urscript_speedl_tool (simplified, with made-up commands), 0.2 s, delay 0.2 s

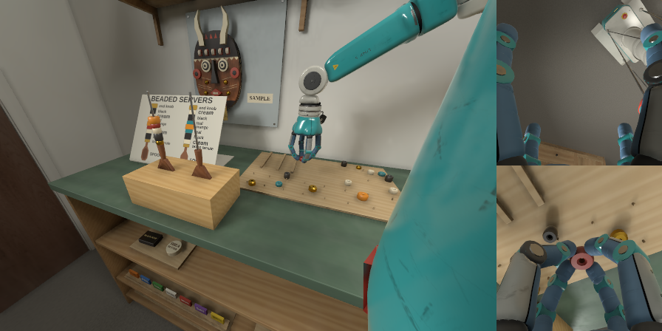R 173 204 485, 1 100 -1, -5 -1 -100, 18, tips 0 -13 123, 16 0 123, 0 19 123, -15 0 123. L -390 -171 37, 0 100 0, 66 0 75, 126, tips 0 73 123, 73 0 123, 0 -73 123, -73 0 123. Base. Head -49 26. Camera 1103, 0 44 90, 100 0 0

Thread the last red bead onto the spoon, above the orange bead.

right: speedl(in_tool([-0.184, -0.006, -0.139, 0.01, 0.00, -0.15]), a=5)
right: rq_move(248)
right: set_thumb([0.000, 0.000, 0.000])
right: set_index([0.000, 0.000, 0.000])
right: set_middle([0.000, 0.000, 0.000])
right: set_ring([0.000, 0.000, 0.000])
left: speedl(in_tool([0.000, 0.000, 0.000, 0.00, 0.00, 0.00]), a=5)
left: rq_move(0)
left: set_thumb([0.000, 0.000, 0.000])
left: set_index([0.000, 0.000, 0.000])
left: set_middle([0.000, 0.000, 0.000])
left: set_ring([0.000, 0.000, 0.000])
set_base([0.000, 0.000, 0.00])
set_head([0.00, 0.00])
